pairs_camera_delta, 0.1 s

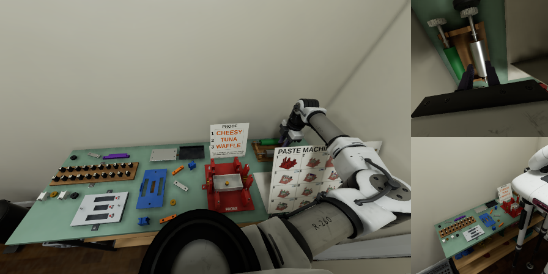R 397 35 705, 0 68 73, 6 73 -68, 27. Base. Camera 654, 0 -68 -73

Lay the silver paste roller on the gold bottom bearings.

position x=+3 y=+3 z=+4 rotation rx=+0.0 ry=+0.4 rz=-0.3 | base forward=+0 left=+0 turn_left=+0.0
